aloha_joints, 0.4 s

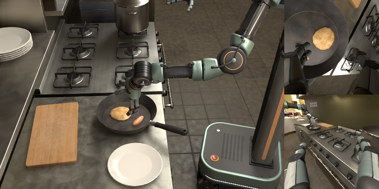R joints 2 40 63 129 -79 -24, 486 -350 205, 46 88 -13, 89 -45 10, 126, tips 0 -75 146, 12 74 147, -12 74 147. L joints 13 34 68 58 -65 118, 565 428 98, 43 -30 -85, 60 -61 52, 111, tips 0 65 145, 12 -63 147, -12 -63 147. Torso joints 804. Camera 194 1445 974, 22 -75 -62, -96 -27 -1
[0.232, 0.594, 1.194, 1.015, -1.126, 2.053, 0.88, 0.000, 0.065, 0.145, 0.012, -0.063, 0.147, -0.012, -0.063, 0.147, 0.027, 0.706, 1.098, 2.257, -1.377, -0.411, 1.00, 0.000, -0.075, 0.146, 0.012, 0.074, 0.147, -0.012, 0.074, 0.147, 0.804]

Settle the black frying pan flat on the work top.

[0.355, 0.478, 1.166, 0.676, -1.234, 2.499, 0.88, 0.000, 0.065, 0.145, 0.012, -0.063, 0.147, -0.012, -0.063, 0.147, 0.024, 0.708, 1.102, 2.259, -1.375, -0.412, 1.00, 0.000, -0.075, 0.146, 0.012, 0.074, 0.147, -0.012, 0.074, 0.147, 0.804]
